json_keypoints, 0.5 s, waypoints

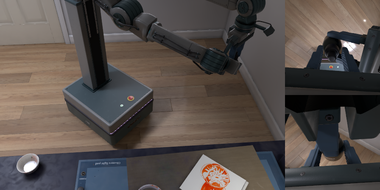R 793 29 154, 4 84 -55, 100 -5 0, 44. L 793 30 194, 0 0 -100, -8 -100 0, 39. Camera 1050 -802 793, -46 52 -72, 75 66 -1
{"right": {"points": [787.4, -71.3, 219.9, 760.8, 30.8, 154.5, 824.6, 27.4, 154.4]}, "left": {"points": [792.7, 30.4, 314.0, 790.7, 1.0, 194.1, 795.6, 59.4, 194.0]}}

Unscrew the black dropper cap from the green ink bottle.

{"right": {"points": [787.2, -71.4, 220.2, 765.6, 30.5, 154.8, 819.6, 27.6, 154.8]}, "left": {"points": [792.6, 29.9, 313.3, 791.9, 19.8, 193.3, 793.6, 39.7, 193.3]}}
